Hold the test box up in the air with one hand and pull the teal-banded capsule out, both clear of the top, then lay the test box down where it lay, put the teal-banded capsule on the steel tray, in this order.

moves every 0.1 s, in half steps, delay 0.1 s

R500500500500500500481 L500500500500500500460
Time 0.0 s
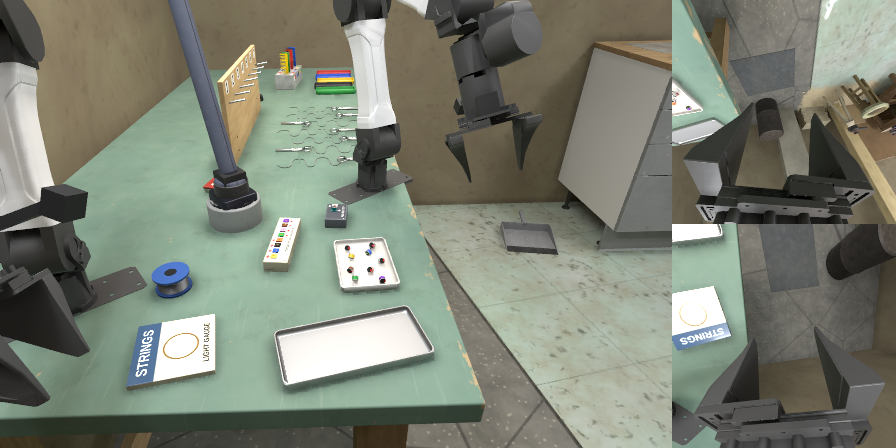C532 R440572314541587473515465408075 L565575409526589463594467486075

R504502509498490500500 L493496503498502500460
R514502523494474501500 L482492507496504499460
R521504537489456502500 L471486511492506498477
R527504548487444504500 L462482515490508498500
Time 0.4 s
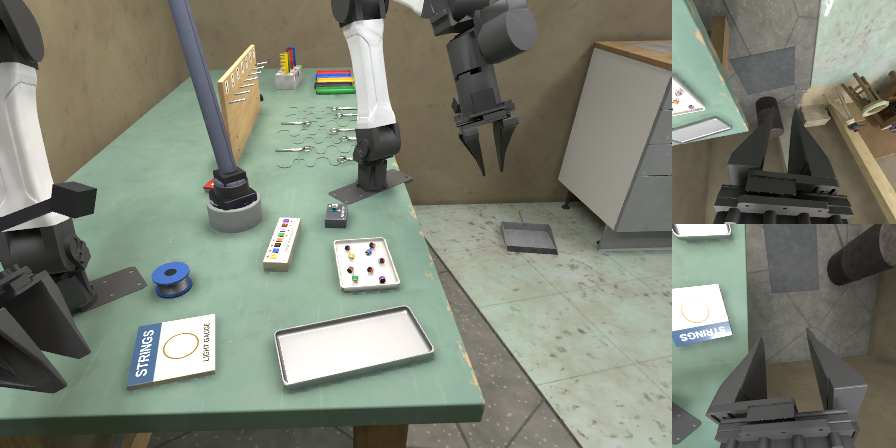C532 R442572316542587475524462411056 L563574410526588461593466485019

R531506559485434503500 L458478516490508498500
R538510567484426501500 L456478518490508500500
R539510573482420500500 L451478519488510500500
R540508575480418498500 L451478521487510502500
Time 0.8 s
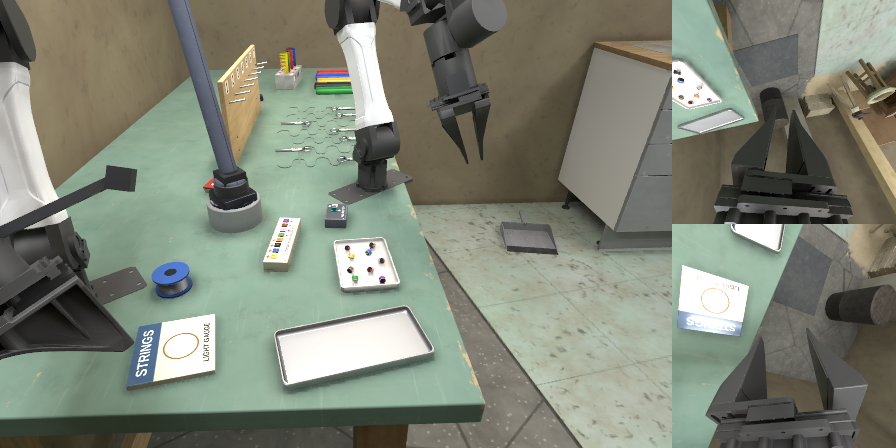C532 R449574327549586485560454434056 L556570412525585453591463482019

R540508577478418498500 L451478521487510502500
R540508577478418496500 L451480519487510504500
R539506573479418494500 L451480519487510504500
R539508571479418492500 L451478519487510506500
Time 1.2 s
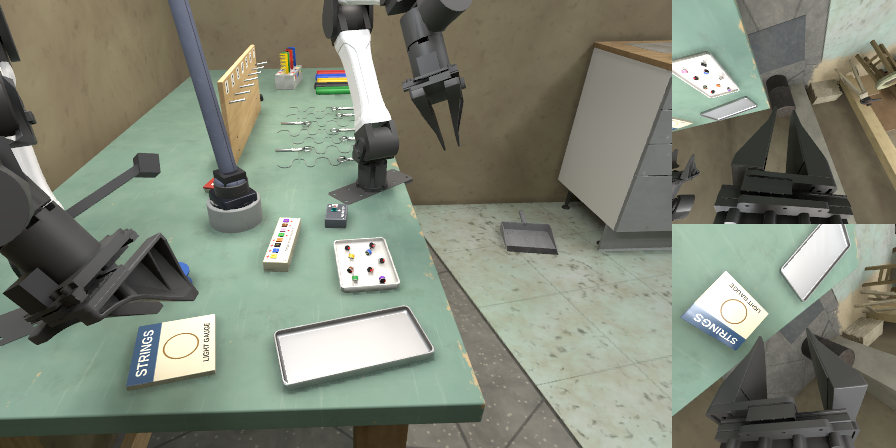C532 R457575341554584499583447481056 L547565415521580444590462479019

R541508571478418490500 L453476521489508506500
R543508572478418488500 L453478519489508506500
R545508572478418488500 L456478518488510508500
R545510572478420486500 L456478516488510508500
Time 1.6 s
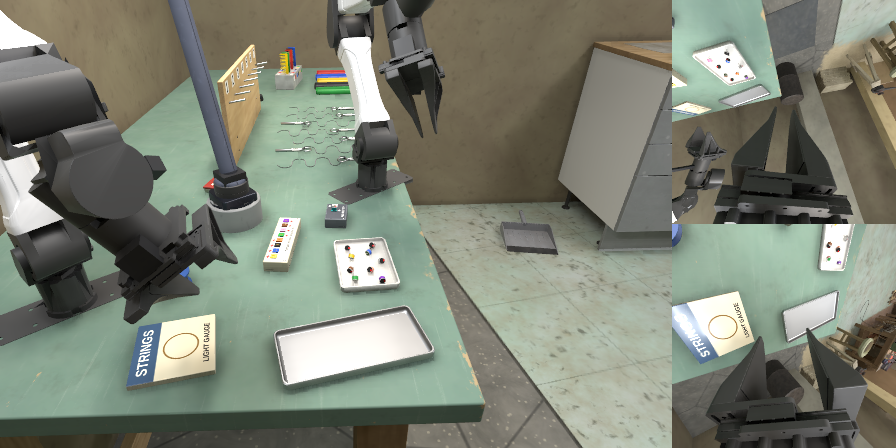C532 R465577355554583515576444532056 L538561418514576436590463476019

R543508572481420484500 L456478516488510508500
R541506573481420482500 L458478516488508508500
R539506573481420480500 L460480519488508510500
R539506573482420478500 L460480519490508510500
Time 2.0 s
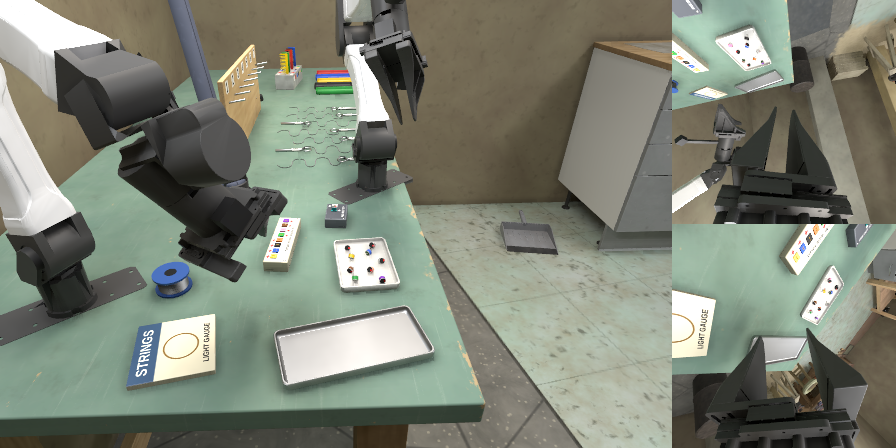C532 R472579369550581531543446572056 L530556421505570429590465472019

R539506573484420477500 L460478519490508510500
R540508575485420475500 L462478517492508511500
R540510575487420475500 L464478519492506511500
R542510577487420473500 L466478520492504511500
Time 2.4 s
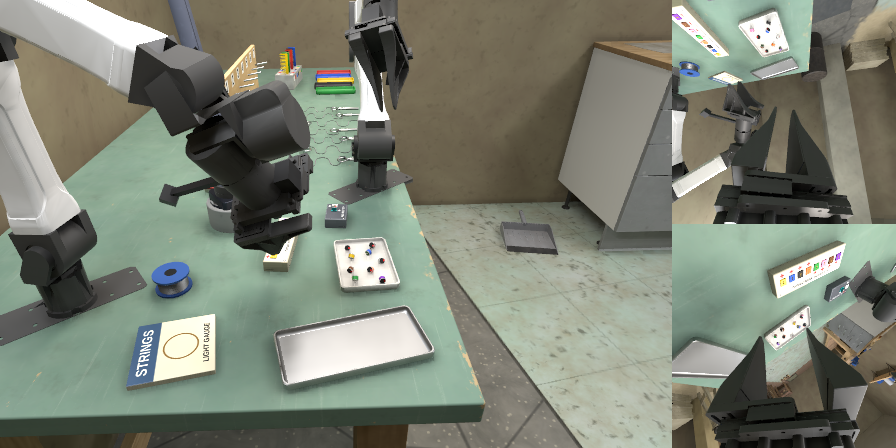C532 R479581383542579545493454588056 L522552424494565424590471468019

R542510576489420471500 L464478517492504511500
R540510575492422470500 L464480515494506511500
R541512573492422468500 L464482515493506513500
R539512573494422468500 L466482516493506513500
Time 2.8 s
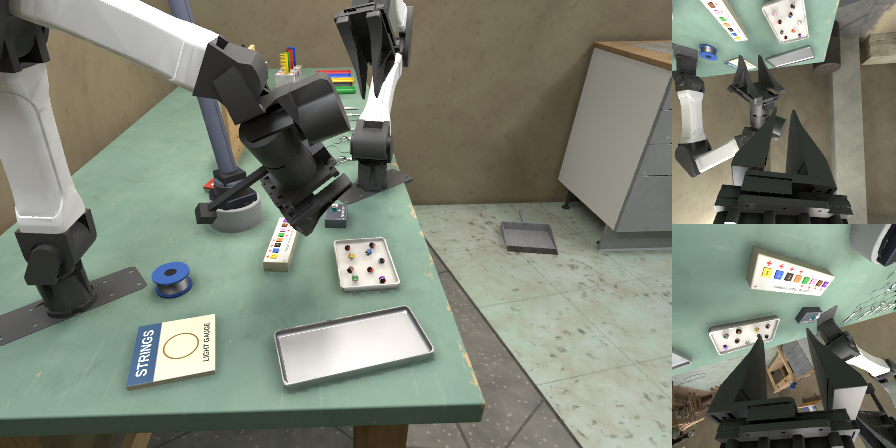C532 R485583397530577556443467575056 L514548427483559421591478465019

R539512573496422467500 L466482516495506513500
R535514570498424467500 L466482516495506513500
R530514565500430469500 L469484514497506514500
R525514560501438474500 L473486515498506512500
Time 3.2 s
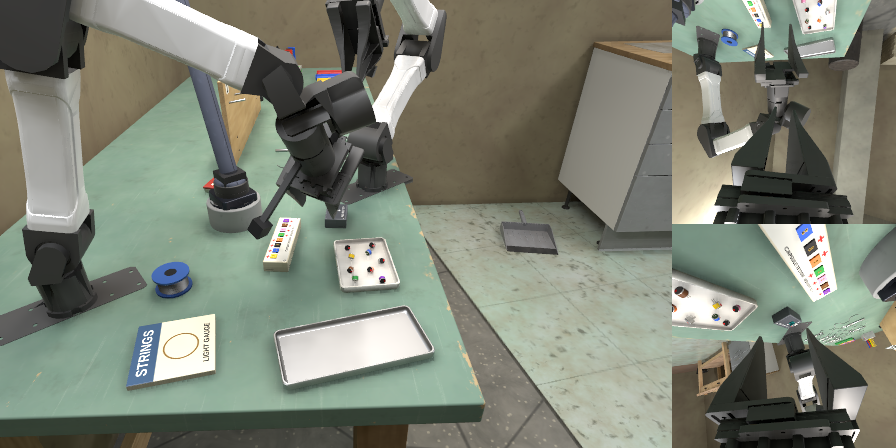C532 R492586409516575565409486539056 L506544430472554421591489460019

R520518553502450480500 L477490516500504510500
R517522548501464486500 L479492516502504509500
R511518537502478492500 L486496511503502505500
hold
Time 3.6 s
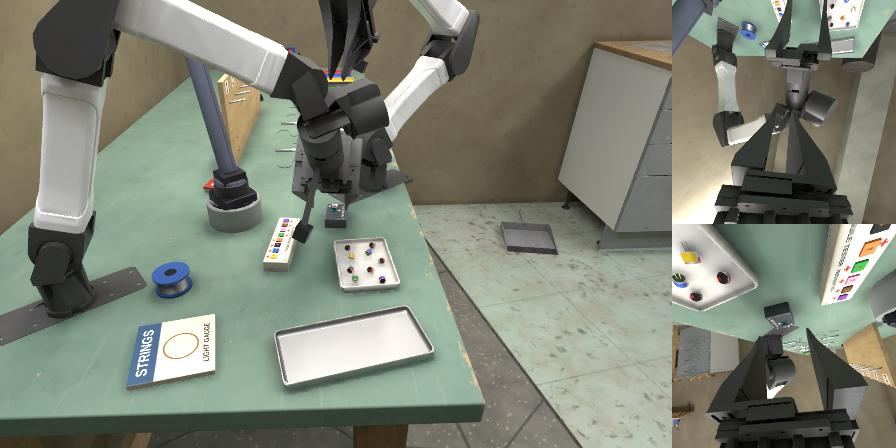C532 R496590418506574567401498512056 L501542432463552423589497455019

R504502511
R503500505500498498500
hold
hold
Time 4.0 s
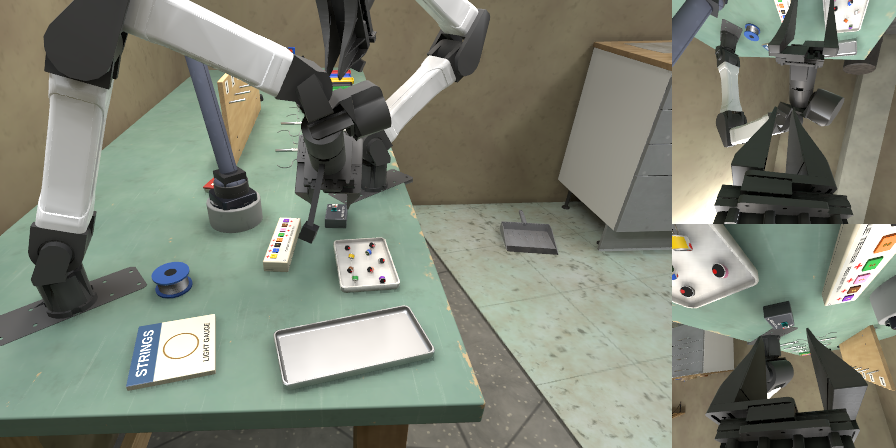C532 R497591419505574568400498509056 L500542433463553423589497455019

R504512509 L506502501502494500500
R511532518498498500500
R511544525496498499500
R509546526
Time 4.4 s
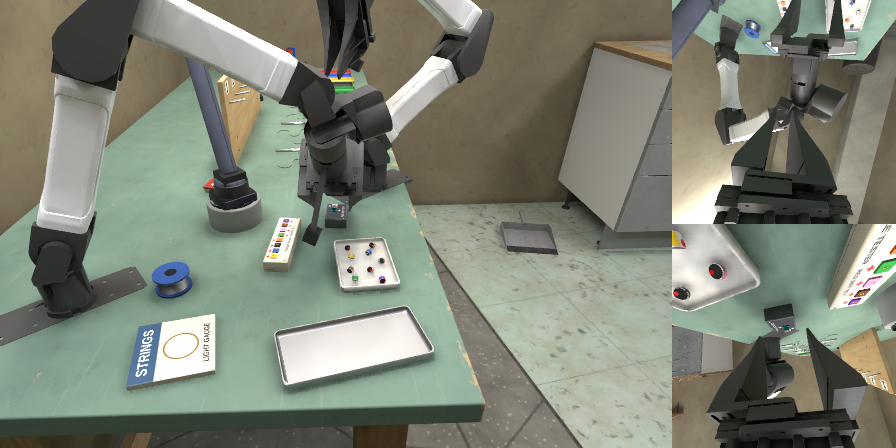C532 R498594421505574567400499508056 L499541433463552423590499457019

R508538524 L506502499
R505530517
R502520511
hold
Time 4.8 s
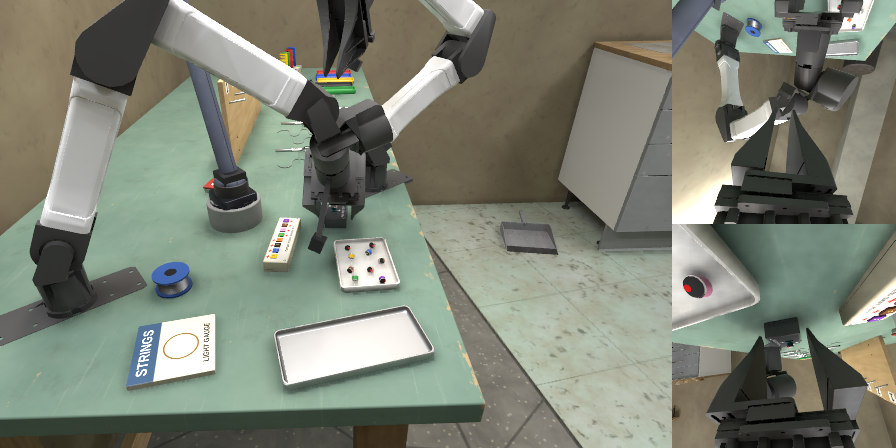C532 R499600425504574567400499507056 L499541433463551422590500457019

hold
R500504500498500500460
R500504500498500500460
R500504498498500500460
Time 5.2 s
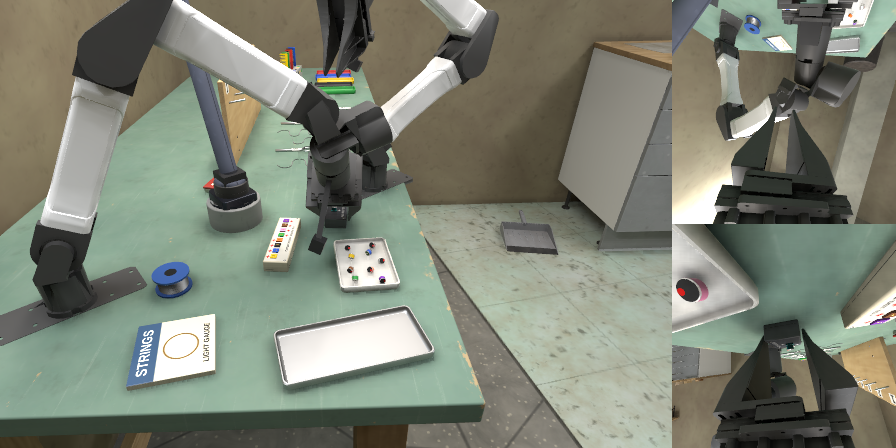C532 R499601426504574567400499507040 L499540432463550421590499457019

R500504498498502502490
R500504498498502502490
R500504498498500500490
R500504498
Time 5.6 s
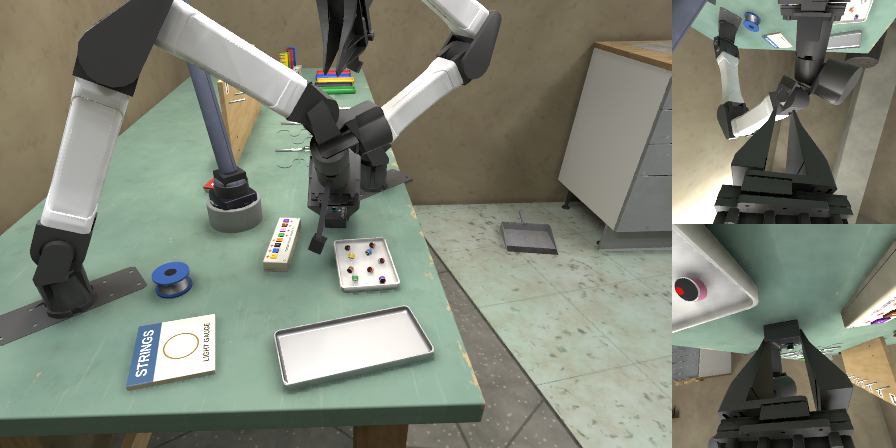C532 R499601426504574567400499508039 L499540432463548421590497456019

hold
hold
hold
hold
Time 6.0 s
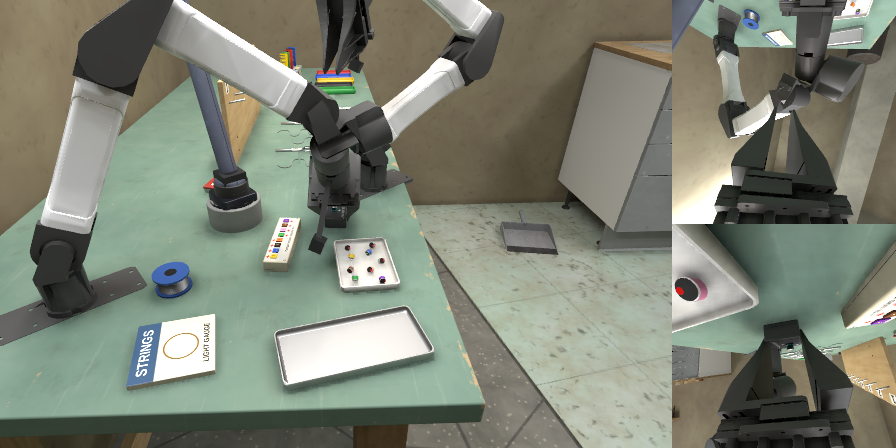C532 R499601426505574567400499507039 L499539432463547420589495456019

hold
hold
hold
R499500496
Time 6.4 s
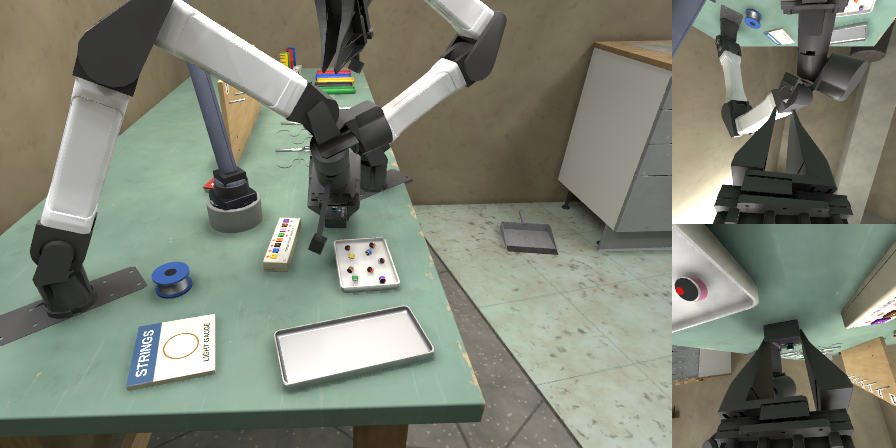C532 R499601426505574567400499507039 L498539432461546420588495454019

R493480482500502500500
R486456469500504500500 L502504498
R478438455507512497500 L494516487
R473434448511520494500 L485532471
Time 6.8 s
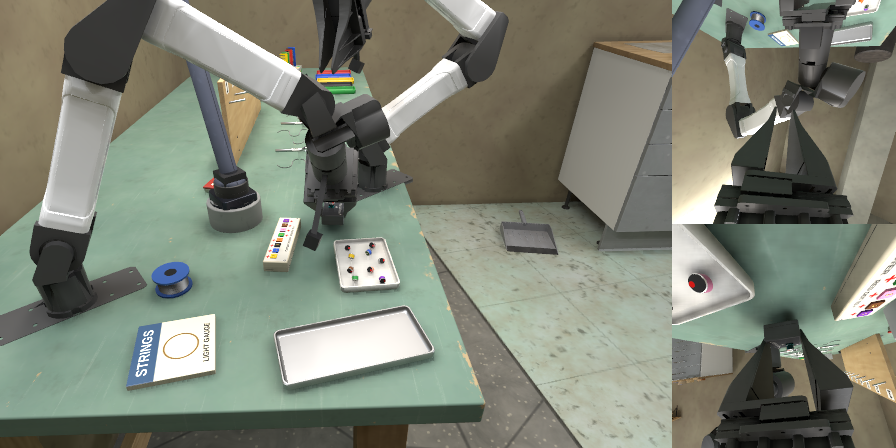C532 R497596423506575566400499509039 L497539432459546422587494451019

R468438443516528493500 L474544454
R468440443518530491500 L468550445
R467442441520530492500 L465550440
R467444441520530492500 L465552438
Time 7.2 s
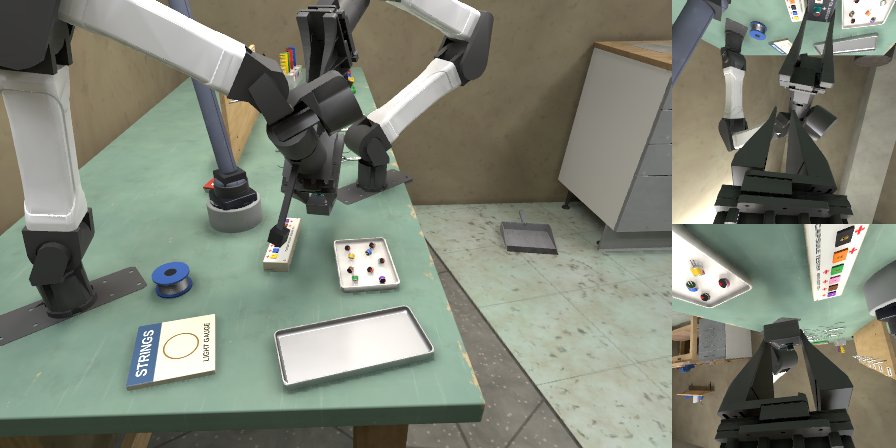C532 R491585411521567571404503526039 L490549428460547422587494451019

R470450445518526493500 L467550439
R474458456515522495500 L471548441
R485474475509514496500 L475542450
L481534462
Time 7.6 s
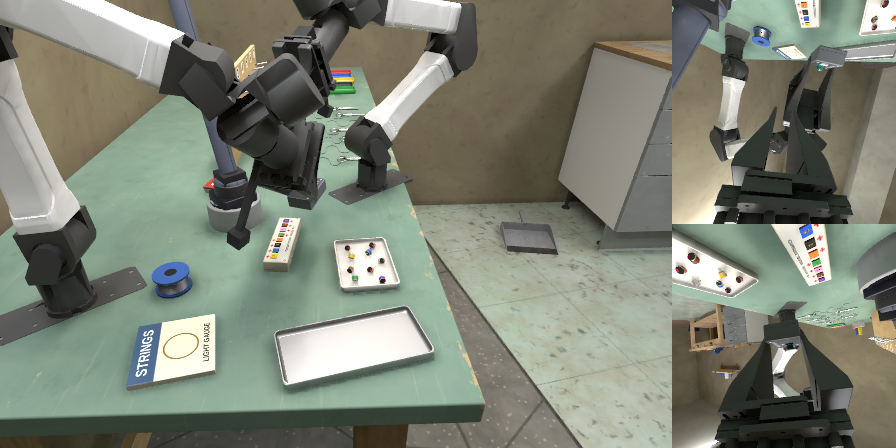C532 R485576401536559572409503542039 L481559421459547422587494451019

L489520475
hold
L496502497498504500500
L496500499
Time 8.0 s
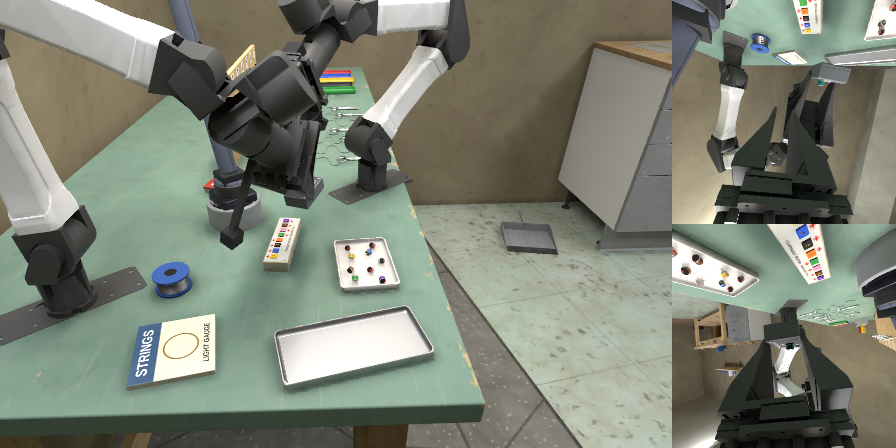C532 R485576401537559572410504543039 L479563417459548422586492450019

hold
L498500498
L514504492500502500500
L529508487502496500500
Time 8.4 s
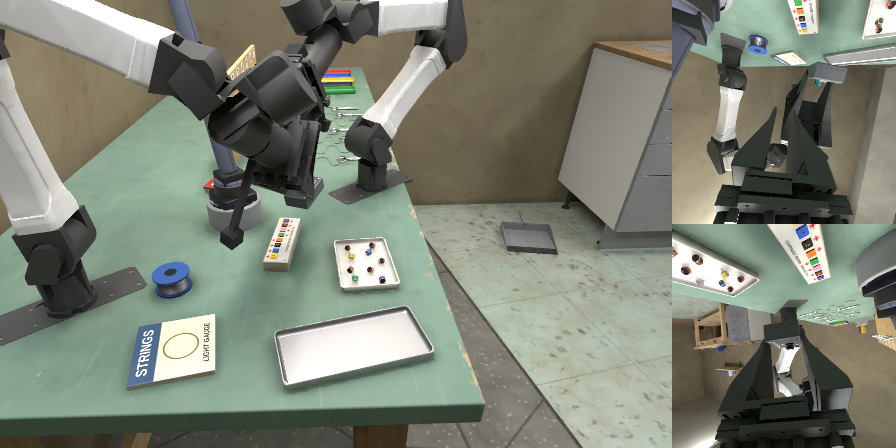C532 R485576401537559572410504543039 L480564416460549423585490449019

L538512483504494501500
L540512483504494501500
L533510488504496501500
L524508490502498500500
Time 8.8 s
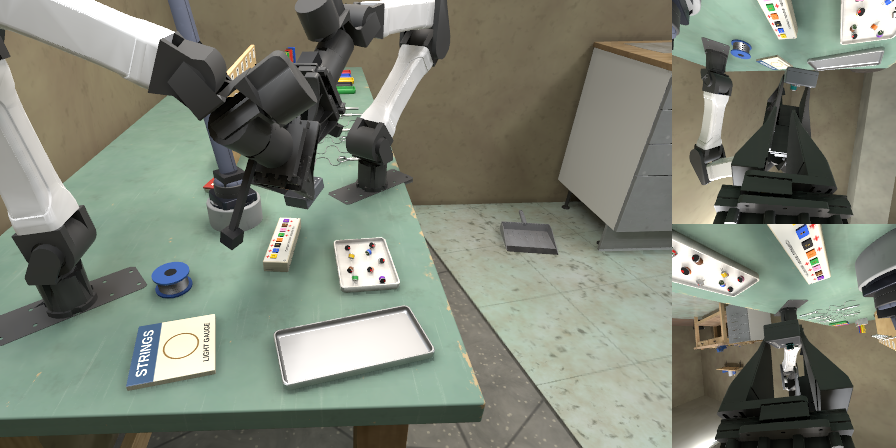C532 R485576401537559572410504543039 L488566411465553423587489453019

L515506495500500500500
L509504498
hold
hold
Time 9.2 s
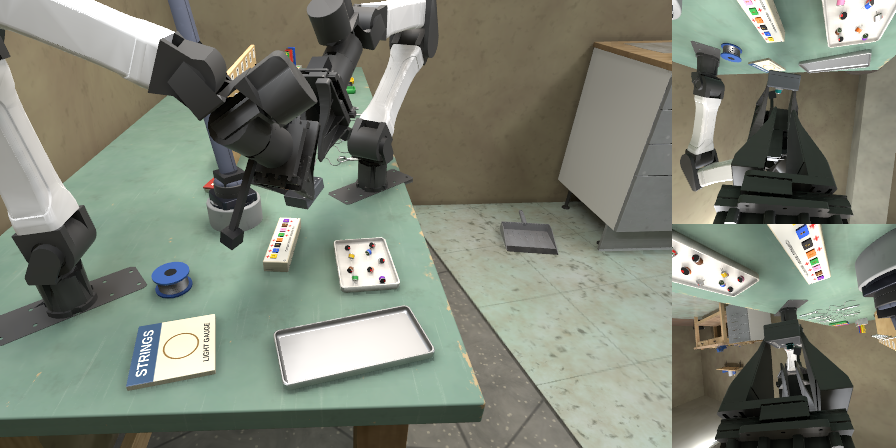C532 R485576401537559572410504543039 L492568409467554423588488453019

hold
hold
hold
L496498497
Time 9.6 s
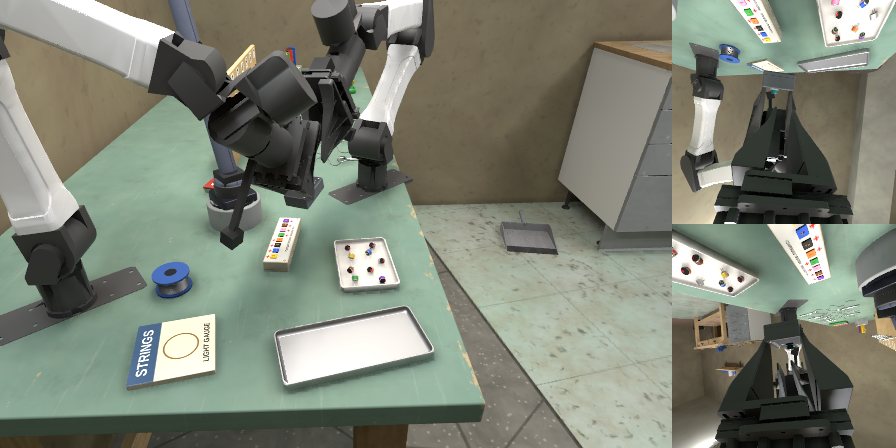C532 R485576401537559572410504543039 L493568408466554423587487453019

hold
hold
L496498499
hold
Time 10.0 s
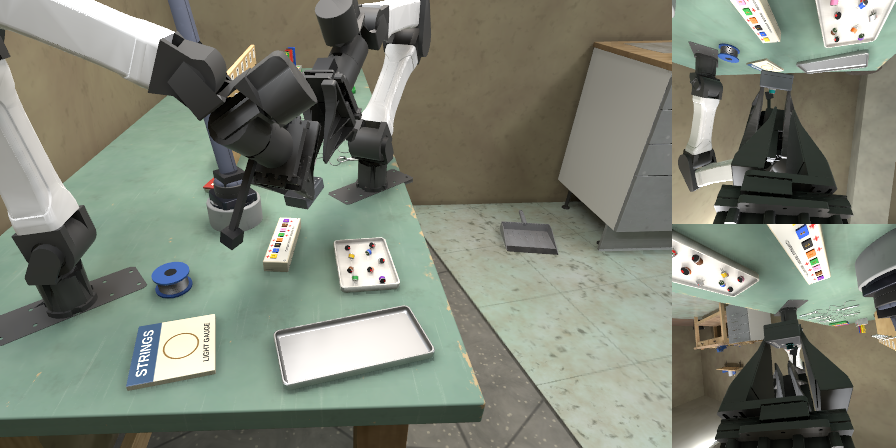C532 R485576401537559572410504543039 L494568408466555423587488453019

L492498498
L486500499
L484502499500502500500
R502496502 L484504499
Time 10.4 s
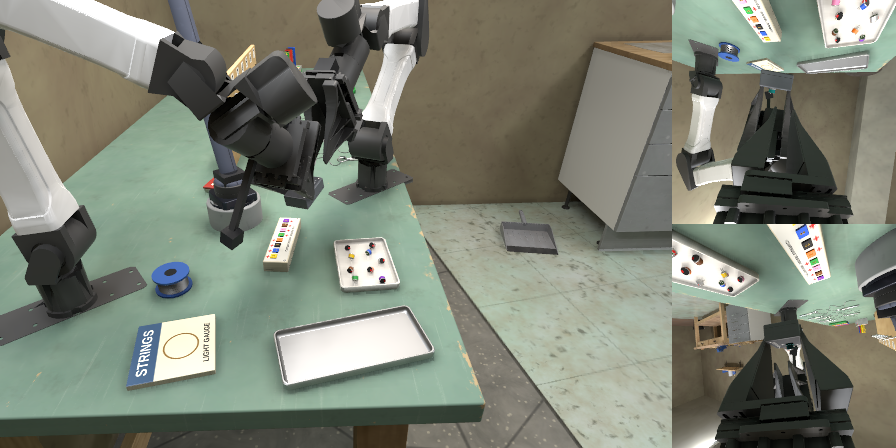C532 R485576401537559572410504543039 L493568408465554424588490453019

L484504499
L486504497498500500500
L491504496
L491504494498496498500
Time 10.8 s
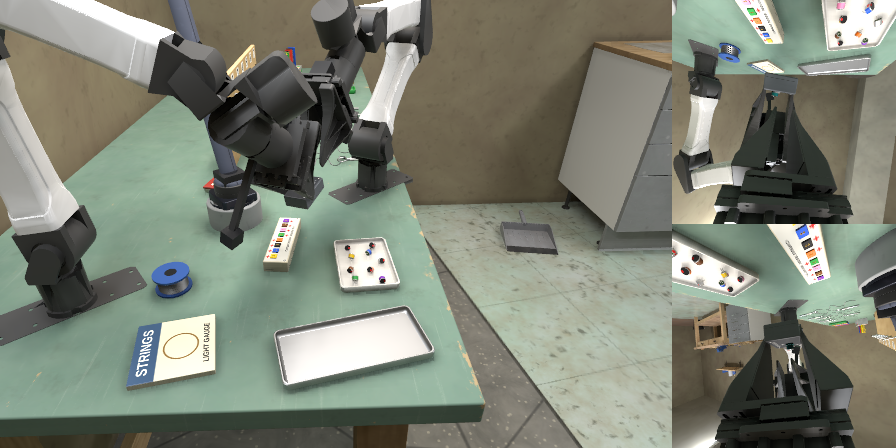C532 R485576401537559572410504543039 L492569407467555423589490454019

L491504494
L493502497
L494502497
L493502497498500500500
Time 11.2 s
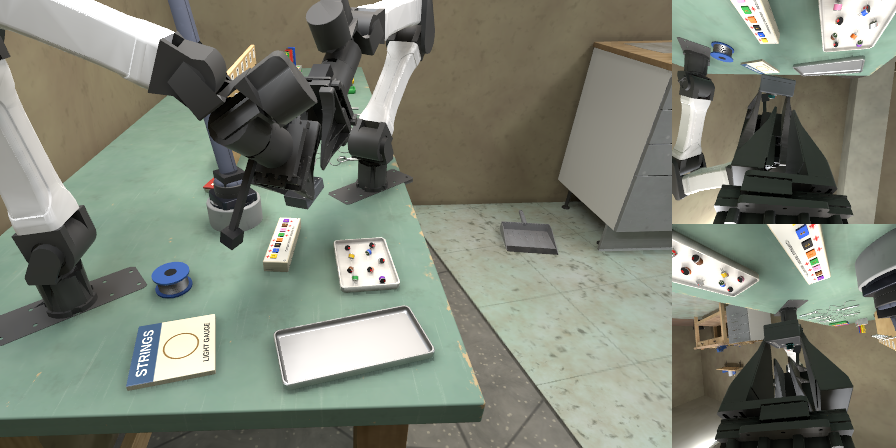C532 R485576401537559572410504543039 L493570406471555422591490459019

L493504497
L490504498500502500500
L488502498500502500500
L486502497498502500500
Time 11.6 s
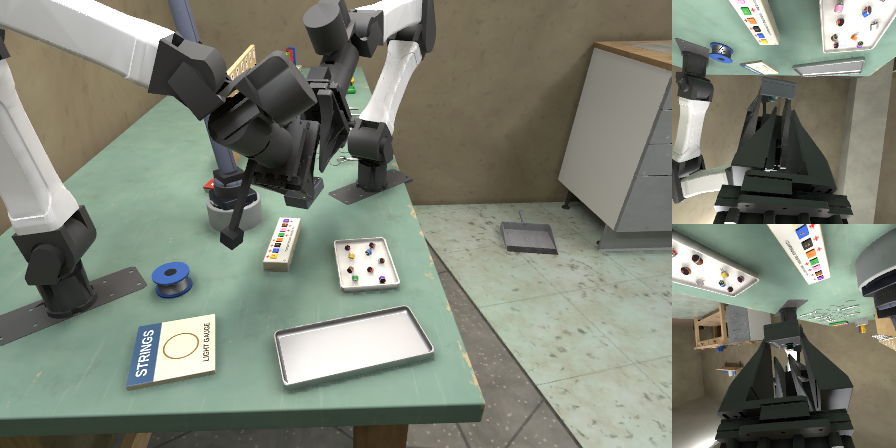C532 R485576401537559572410504543039 L492571406471556422591489459019

L486500497498504502500
L486500497
L486500499500504500500
L488502500500504500500
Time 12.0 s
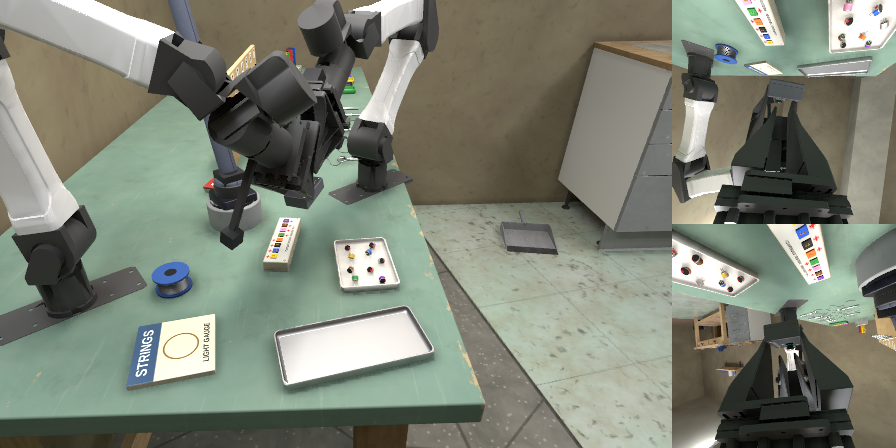C532 R485576401537559572410504543039 L489571406469555423590489457019

L488500500498504502500
L488498500498504502500
L487500502498504502500
L487500502500504500500
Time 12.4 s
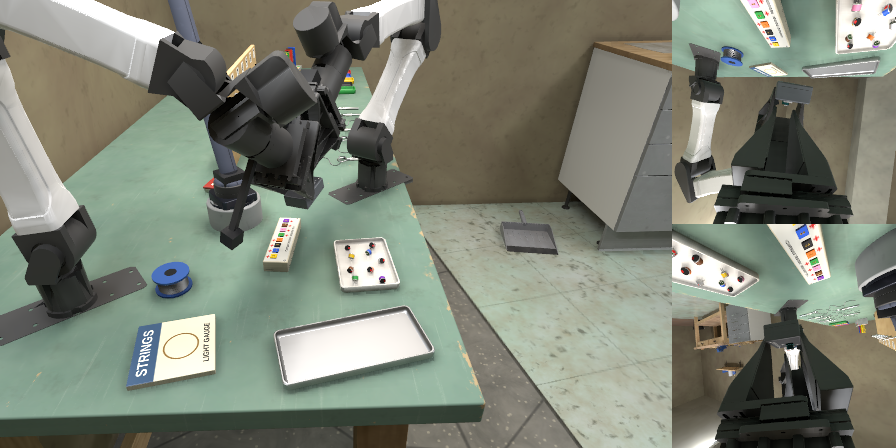C532 R485576401537559572410504543039 L487572406467555424588489454019

L490500498
L494500497
L497498495498500502500
hold
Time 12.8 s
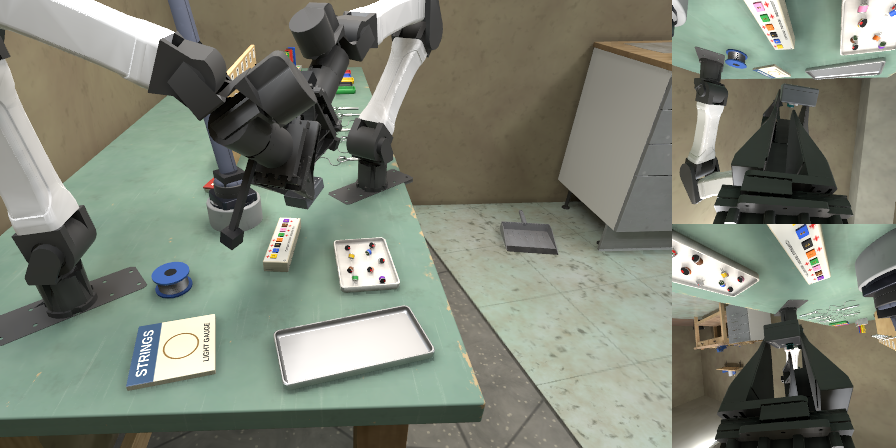C532 R485576401537559572410504543039 L486572407466556424587489452019

hold
hold
L503502493500502500500
L507504487
L505506483
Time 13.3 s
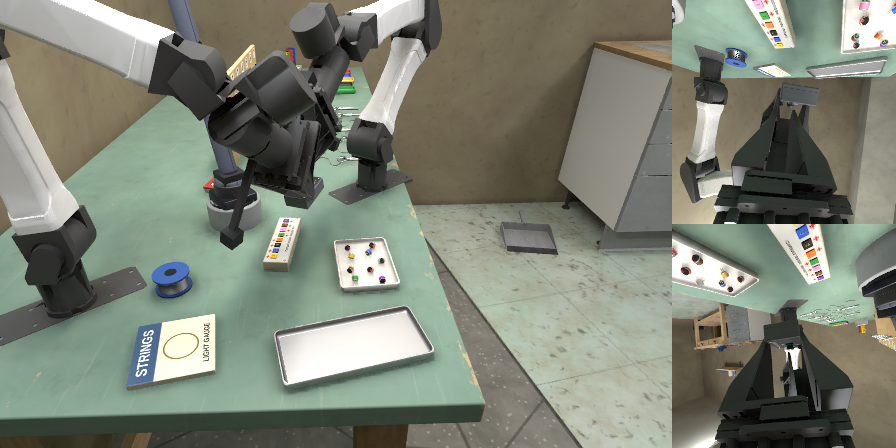C532 R485576401537559572410504543039 L486572406465556424587489452019

L501506484498502502500
L497506485
L494504487
L496502491
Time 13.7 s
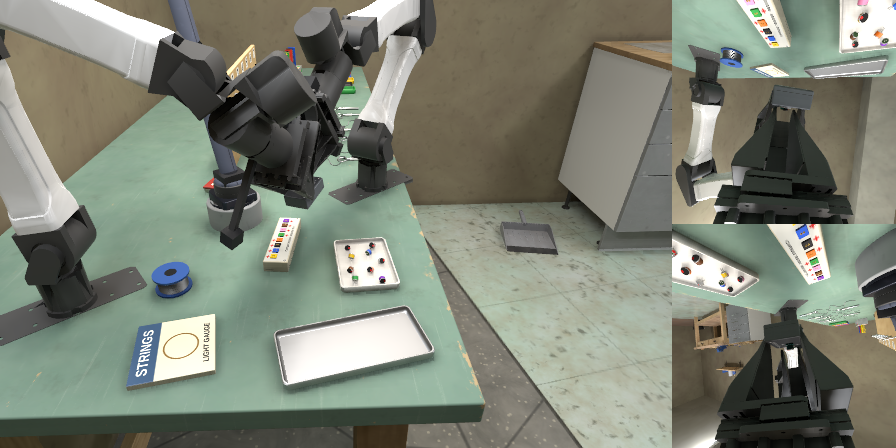C532 R485576401537559572410504543039 L486574403465555424587489452019

hold
hold
L496502497
L497504495500500500480
hold
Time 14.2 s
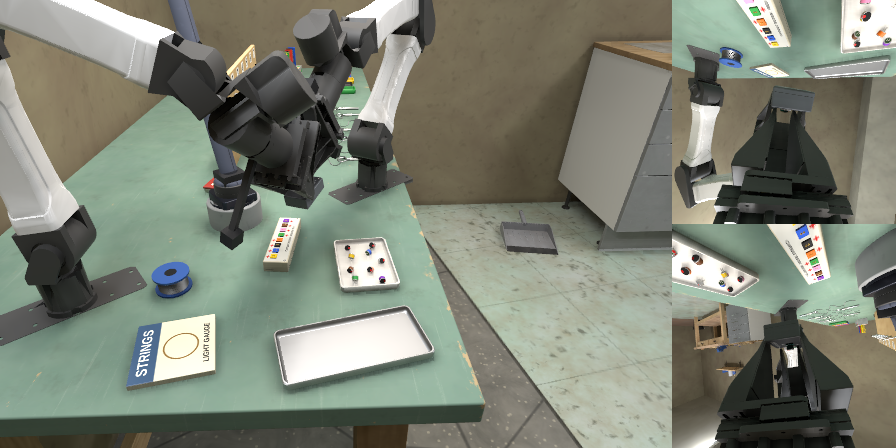C532 R485576401537559572410504543039 L486574402465555424587489452019

hold
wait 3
L498492498
L497484495
L495476493
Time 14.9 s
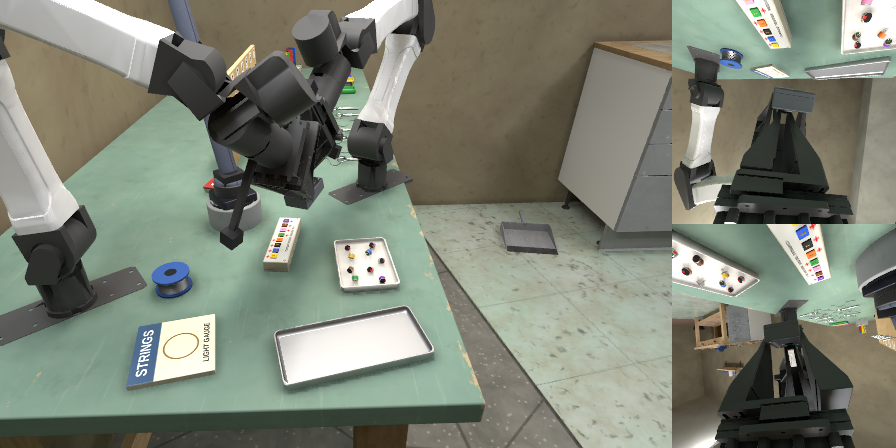C532 R485576401537559572410504543039 L486574402465556425587489452008

L494470489
L492464486
L491460482
L490458480
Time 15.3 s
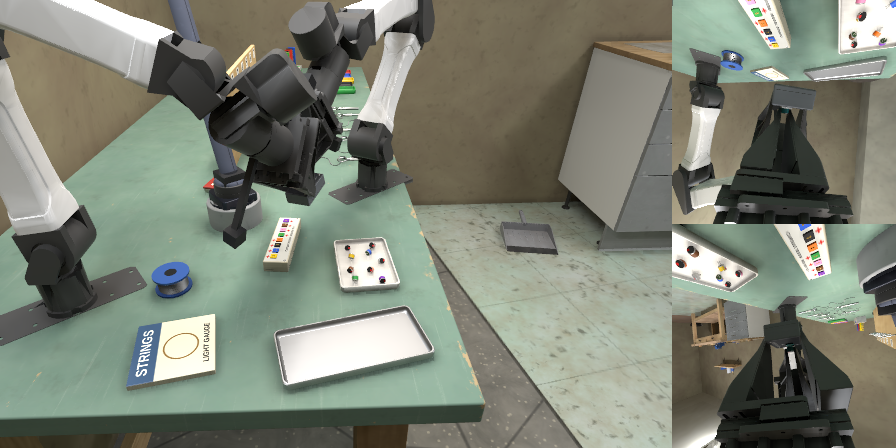C532 R485575401537557573410504542039 L486572403466559426587489451008

R496502497500502502500 L493468484
L496480491
hold
hold
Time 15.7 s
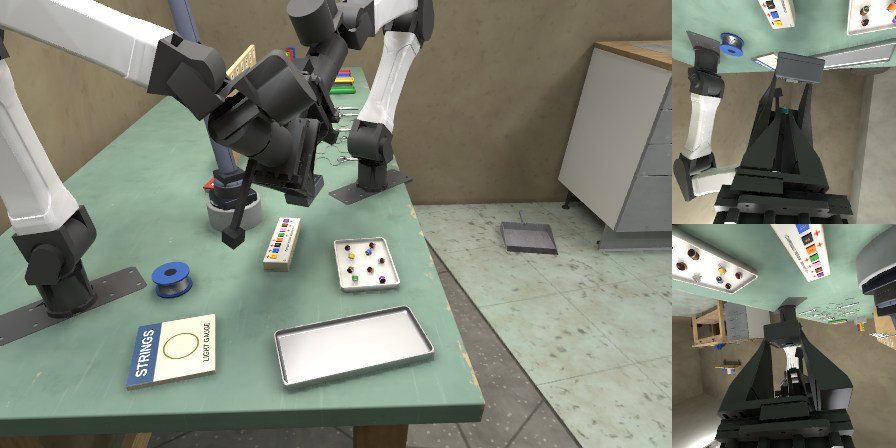C532 R485575401537558573410504543039 L485567401465555424587489452008

hold
L524480515498494500500
R500502500 L547462532498488502500
R503506507498498502500 L573450535500480502500
R509512514495494503500 L591448526502472500500
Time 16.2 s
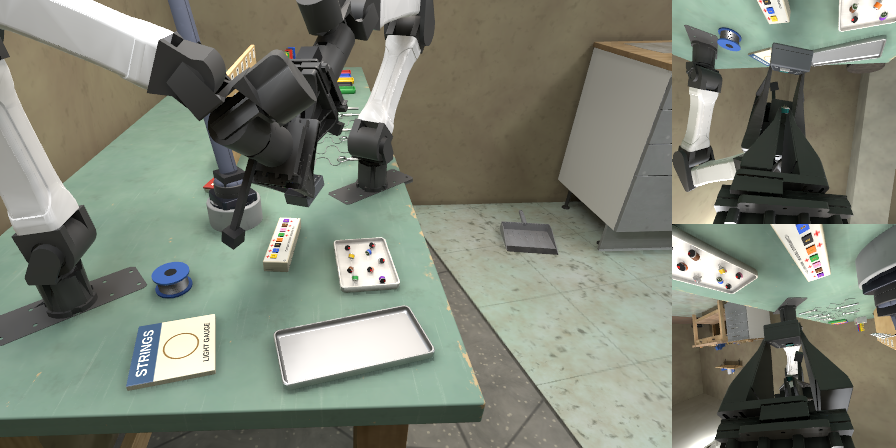C532 R485575401537558573410504543039 L490562404467554422589489455008

R517520526493488503500 L600446518502468500500
R523528537491484504500 L604444512500466500500
R529538550487478506500 L602442508500466502500
R535546562484472507500 L603440504500468502500
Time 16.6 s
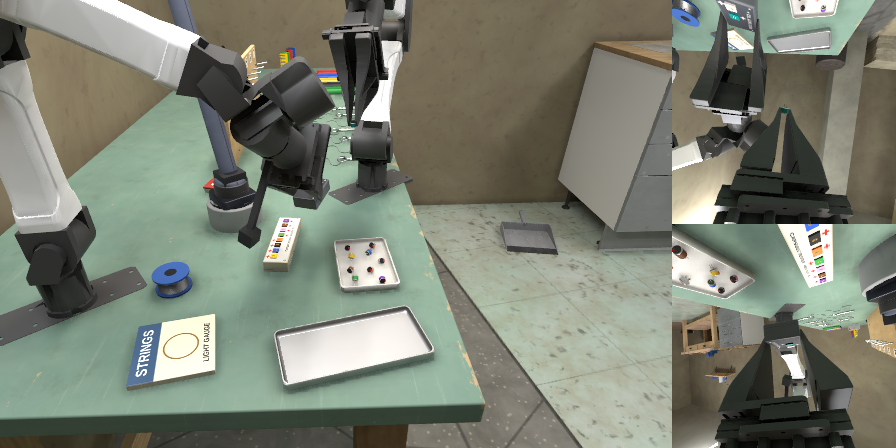C532 R488579407530562573407503536039 L510551406485553417596489476008

R536552566482468507500 L602440500500470502500
R536556566482468507500 L599442495498470502500
R531560561484470507500 L586450496500474502500
R527560552486474508500 L571462500500480500500
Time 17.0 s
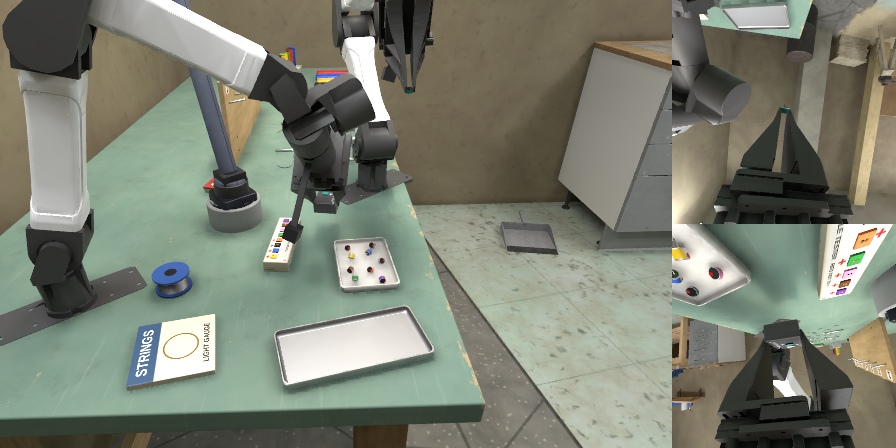C532 R495589419512571569401501517039 L530539405504552414599488497008

R519554540491484504500 L543478500502490500500
R511544527 L518490501
R507532518
R504524511
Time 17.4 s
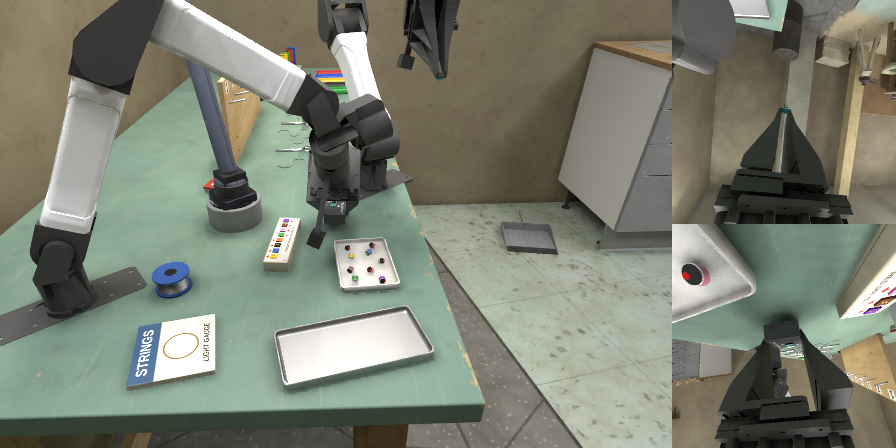C532 R499599426504575566400499508039 L538535405510552416599489505008

hold
R502508500500500500517
hold
hold
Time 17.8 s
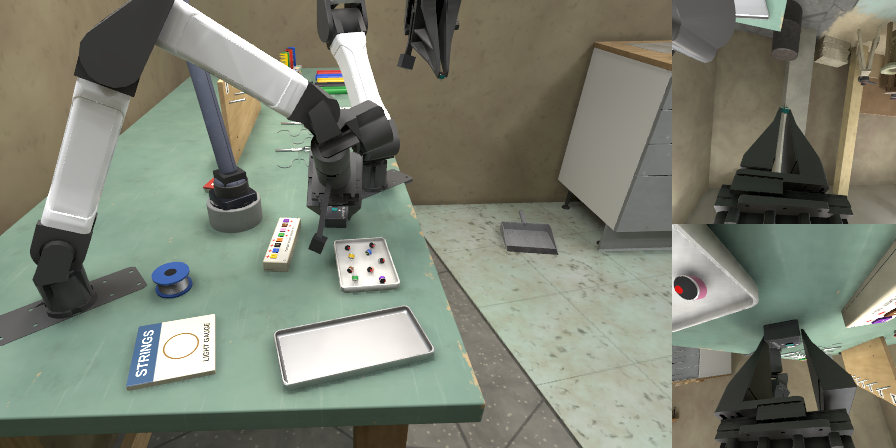C532 R499601426504575566400499508054 L538535405511552416599489505008

hold
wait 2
R496480489 L493508495
R487458475 L488516488502504500500
R468438453500506498500 L484528477504506501500
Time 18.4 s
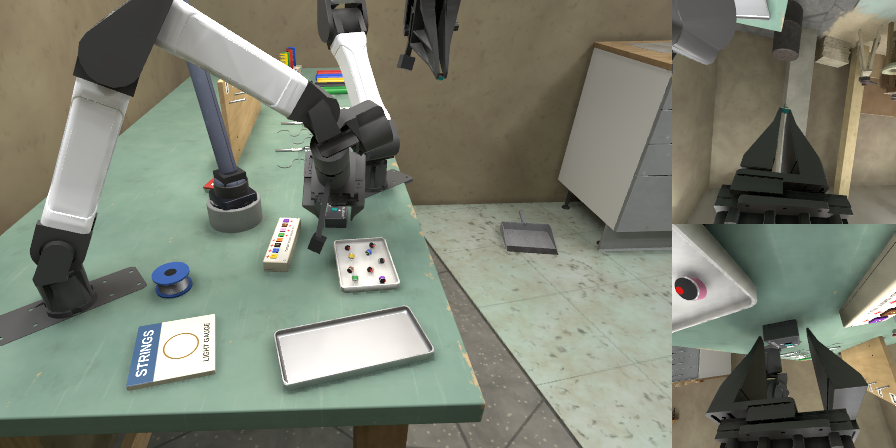C532 R498599425504575566400498508056 L538536404510553416599489504008

R454434434500514500500 L482536468506508499500
R440440421500518500500 L473550452510510500500
R433448416500520500500 L465560438512512500500
R427452412500522502500 L461570429512514500500
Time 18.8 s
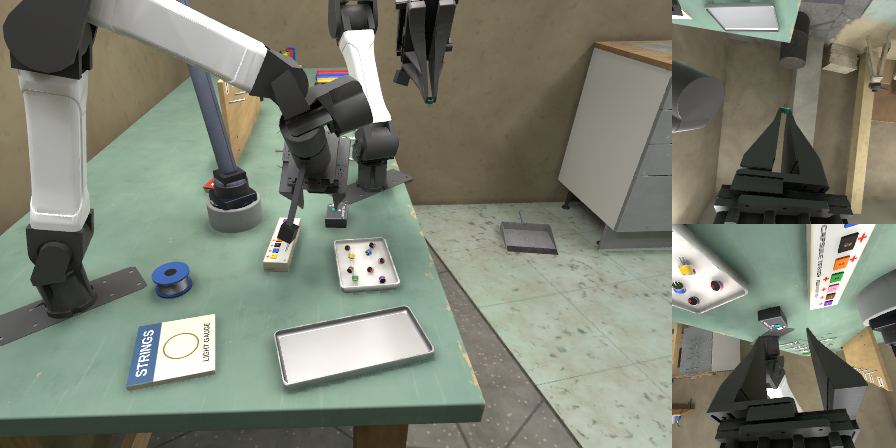C532 R490588413511575566401500516056 L533544397504557418599489497008

R425454412500522502500 L462574425512514500500
R425458412500522502500 L460580425512514500500
R425462414500522502500 L458582424512514500500
R433466424502518500500 L457584428514514501500
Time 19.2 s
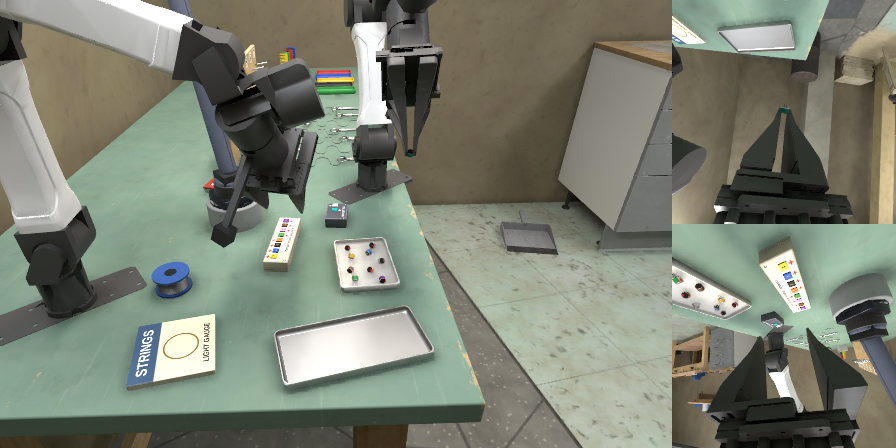C532 R477579396521575563405500531056 L524559384496564424599490486008

R446472441502514500500 L457586428514514501500
R466482465502508500500 L458588431514514501500
L458588433512516500500
L460586435512516500500
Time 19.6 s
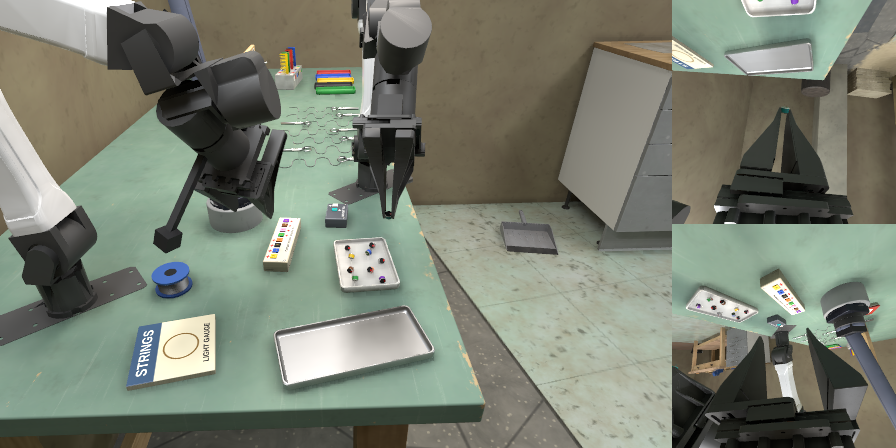C532 R468574386527575561408500539056 L516575371489572431597492477008

L461584437512516500500
L467578449510512502500
L475566460506508501500
L485540475502506500500
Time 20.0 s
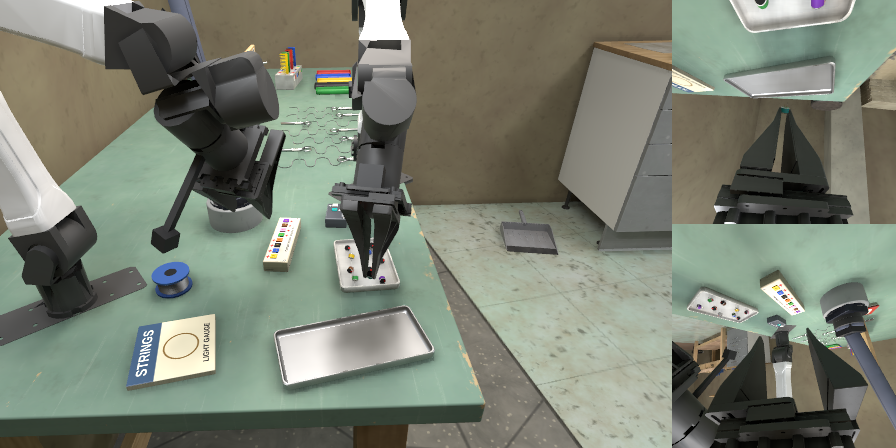C532 R468574386526575561408500540056 L510591361484577438595495469008

L492516486
hold
hold
L490512469
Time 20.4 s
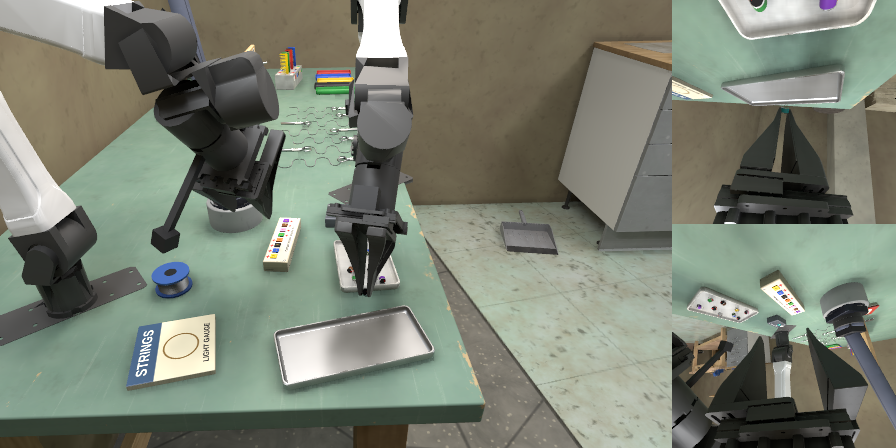C532 R468574386526575561408500540056 L509594359483577439594495467008

L481524443
L476534436498500500500
L478536447
L485536464
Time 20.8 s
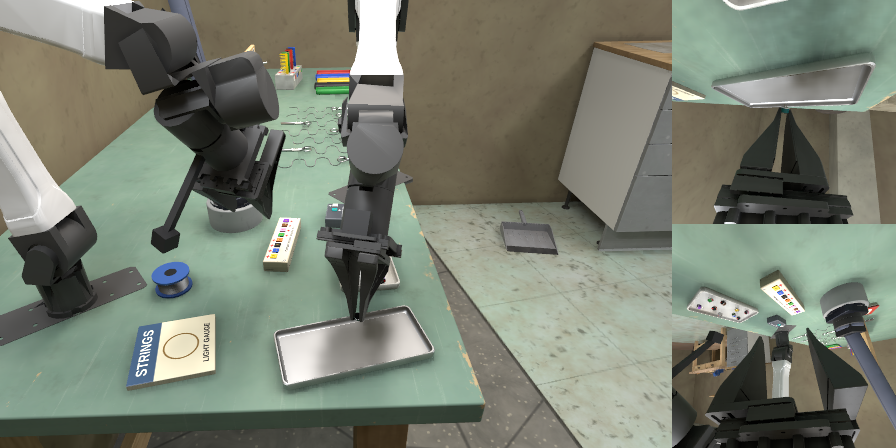C532 R468574386526575561408500540056 L506599350483577439594495466008

L492530478
L498524489
L501516494
L500510498
